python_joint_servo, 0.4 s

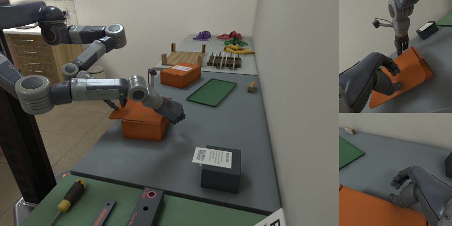R joints 14 75 -81 41 90 -42 30, 713 -15 68, -9 57 -82, 100 4 -8, 18, tips 15 31 124, 24 64 125, 6 64 125, -10 40 66, -21 39 60. L joints 3 86 -113 107 17 -97 117, 487 -27 100, 50 2 -86, -86 -3 -50, 20, tips 14 -29 124, 24 -64 125, 7 -64 126, -10 -40 66, -21 -39 60. Torso joints 570. Base. Camera 879 -828 539, -19 86 -48, 98 21 -1
right.servo_j([0.246, 1.316, -1.408, 0.719, 1.566, -0.731, 0.522])
right.gripper.move(0.018)
right.move_thumb(0.015, 0.031, 0.124)
right.move_index(0.024, 0.064, 0.125)
right.move_middle(0.006, 0.064, 0.125)
right.move_ring(-0.010, 0.040, 0.066)
right.move_little(-0.021, 0.039, 0.060)
left.servo_j([0.057, 1.507, -1.980, 1.860, 0.298, -1.699, 2.037])
left.gripper.move(0.020)
left.move_thumb(0.014, -0.029, 0.124)
left.move_index(0.024, -0.064, 0.125)
left.move_middle(0.007, -0.064, 0.126)
left.move_ring(-0.010, -0.040, 0.066)
left.move_little(-0.021, -0.039, 0.060)
torso.move(0.570)
base.move(0.000, 0.000, 0.000)

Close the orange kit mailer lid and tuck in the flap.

right.servo_j([0.248, 1.314, -1.411, 0.722, 1.561, -0.728, 0.532])
right.gripper.move(0.019)
right.move_thumb(0.015, 0.030, 0.125)
right.move_middle(0.006, 0.065, 0.126)
right.move_ring(-0.010, 0.040, 0.065)
left.servo_j([0.033, 1.451, -2.084, 1.786, 0.178, -1.676, 2.113])
left.move_thumb(0.015, -0.029, 0.124)
left.move_index(0.024, -0.064, 0.126)
left.move_ring(-0.010, -0.040, 0.065)
